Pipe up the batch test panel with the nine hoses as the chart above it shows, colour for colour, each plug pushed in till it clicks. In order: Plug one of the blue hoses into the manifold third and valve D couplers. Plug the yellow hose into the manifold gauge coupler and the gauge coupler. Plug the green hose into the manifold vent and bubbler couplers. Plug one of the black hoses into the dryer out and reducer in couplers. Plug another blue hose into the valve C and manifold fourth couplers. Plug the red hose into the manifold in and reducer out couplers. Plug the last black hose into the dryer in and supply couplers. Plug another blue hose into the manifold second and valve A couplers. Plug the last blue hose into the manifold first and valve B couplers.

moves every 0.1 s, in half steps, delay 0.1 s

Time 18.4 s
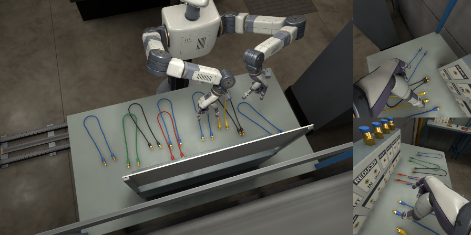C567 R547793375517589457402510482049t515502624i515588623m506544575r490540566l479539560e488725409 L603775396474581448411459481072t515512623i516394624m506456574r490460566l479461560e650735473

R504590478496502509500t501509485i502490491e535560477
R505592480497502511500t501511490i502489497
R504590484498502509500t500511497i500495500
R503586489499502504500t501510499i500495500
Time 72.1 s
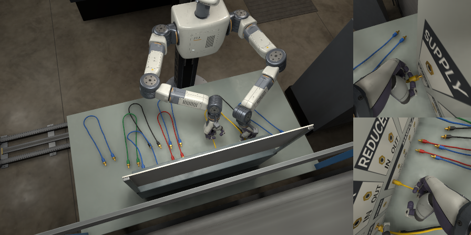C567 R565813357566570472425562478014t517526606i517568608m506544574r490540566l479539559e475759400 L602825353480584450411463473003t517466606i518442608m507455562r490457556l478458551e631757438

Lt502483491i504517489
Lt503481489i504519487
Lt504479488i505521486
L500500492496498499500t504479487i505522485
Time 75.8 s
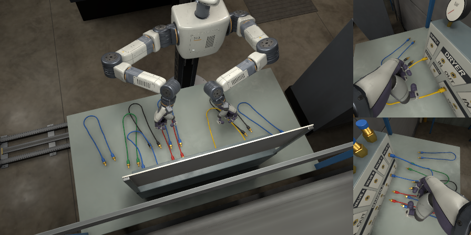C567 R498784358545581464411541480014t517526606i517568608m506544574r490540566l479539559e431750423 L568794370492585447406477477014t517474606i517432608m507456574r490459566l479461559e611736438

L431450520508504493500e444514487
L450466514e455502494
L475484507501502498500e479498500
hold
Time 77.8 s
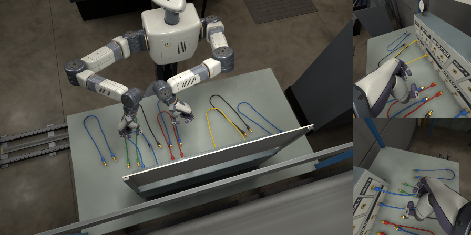C567 R459783346545582464411540480014t517526606i517568608m506544574r490540566l479539559e387750410 L515784363495588452404483478014t517474606i517432608m507456574r490459566l479461560e556737423

B501432501
B501432501
B500434501
B501436501
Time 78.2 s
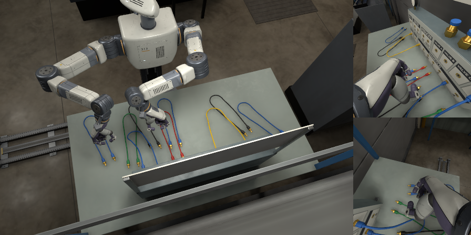C567 R426784336545581464411541480014t517526606i517568608m506544574r490540566l479539559e358750401 L482784353495588452404483478014t517474606i517432608m507456574r490459566l479461560e527737415

B501441500
B500445500
B500452501
B501459501
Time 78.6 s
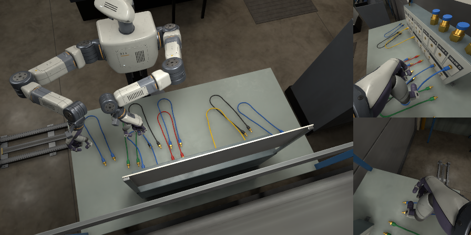C567 R400784328546581464411541480014t517526606i517568608m506544574r490540566l479539559e333750394 L456784346495588452404483478014t517474606i517432608m507456574r490459566l479461560e502737407

B501466500
B500473500
B499482500
B500491500
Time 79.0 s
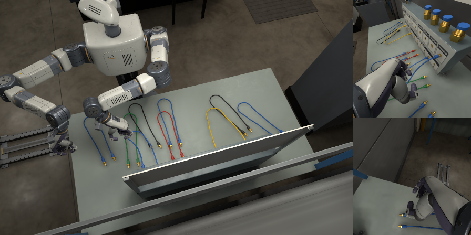C567 R385784324546581464411541480014t517526606i517568608m506544574r490540566l479539559e318750389 L441784341495588453404483478014t517474606i517432608m507456574r490459566l479461560e487737403

hold
hold
hold
hold
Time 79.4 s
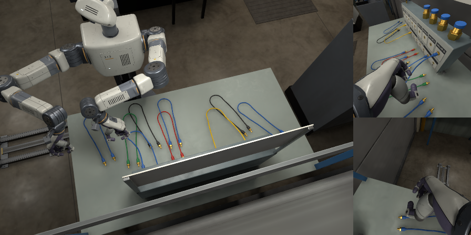C567 R384784323545581464411541480014t517526606i517568608m506544574r490540566l479539559e316750388 L440784341495588452404483478014t517474606i517432608m507456574r490459566l479461560e485737402

hold
hold
hold
hold
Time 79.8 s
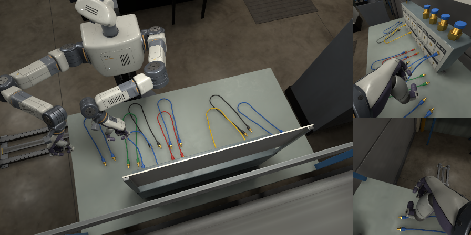C567 R383784323545581464411541480014t517526606i517568608m506544574r490540566l479539559e316750388 L439784341495588452404483478014t517474606i517432608m507456574r490459566l479461560e485737402

hold
hold
L500538485500502494500
L502576472503504489500
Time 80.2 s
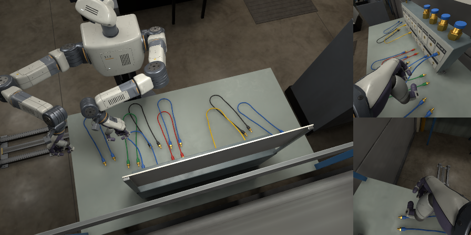C567 R383784323545581464411541480014t517526606i517568608m506544574r490540566l479539559e316750388 L439785340495588452404483478014t517474606i517432608m507456574r490459566l479461560e485737402

L502594464502504487500e477568478
L502590464502504487500e479582477
L503592466502504487500e475588480
L504592470501504487500e475588484
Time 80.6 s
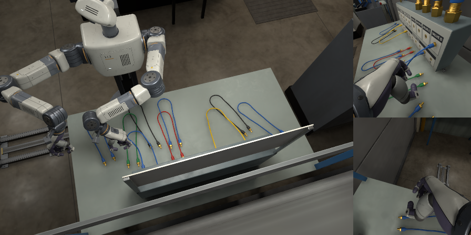C567 R383784323545582464411541480014t517526606i517568608m506544574r490540566l479539559e316750388 L440804333503589455402493481014t517474606i517432608m507456574r490459566l479461560e480750398

L502592477501502489500e477586492
L501590483500502494500e482580495
Re498504501 L500576492499502496500e489568499
L499556498e496554501
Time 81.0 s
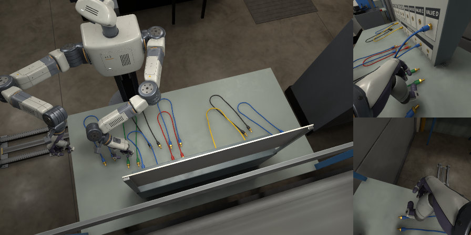C567 R383784323545581464411541480014t517526606i517568608m506544574r490540566l479539559e316750388 L441824328508589456402500482014t517474606i517432608m507456574r490459566l479461560e475768396

L500530500e501530502
L500510500500500500500
L500500500
hold
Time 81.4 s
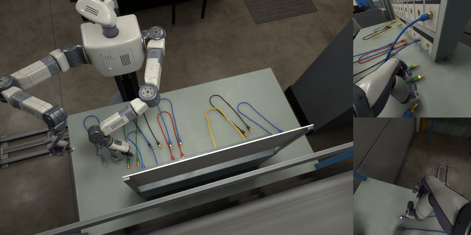C567 R383784323545581464411541480014t517526606i517568608m506544574r490540566l479539559e316751388 L441829328508589455401500483014t517474606i517432608m507456574r490459566l479461560e474776396

hold
L516524491500498500500
L528546482
L523548485e503536503
L509536495e501534504
